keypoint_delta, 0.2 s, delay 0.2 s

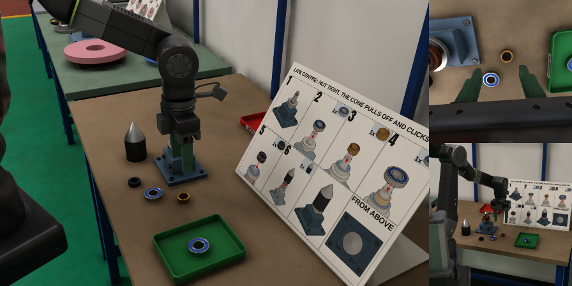R -69 492 753, 0 100 0, 42 0 -91, 55. Base. Camera 595, 0 51 86, 100 0 0

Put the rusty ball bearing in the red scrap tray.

R491440566500500500500500500 B500500500
